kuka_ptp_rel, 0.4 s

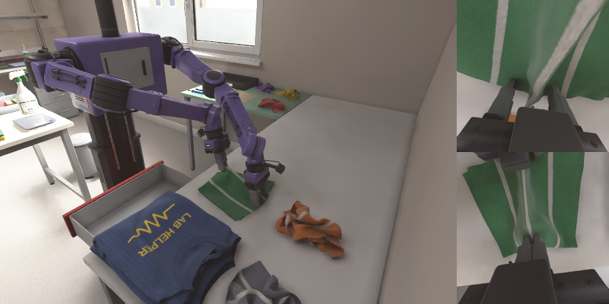R joints 87 -3 66 78 -84 -75 107, 493 93 872, 27 1 -96, 3 -100 0, 6. L joints 72 2 73 30 -73 -66 -127, 665 97 797, 20 0 -98, -3 100 0, 56. Torso joints 817. Base. Camera 1010 -548 1416, -52 69 -50, 79 61 0

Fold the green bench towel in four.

R: GRIP(7.1)
L: PTP_REL {A1 -0.01, A2 -0.03, A3 0.00, A4 -0.05, A5 0.01, A6 -0.01, A7 -0.03}
L: GRIP(46.9)
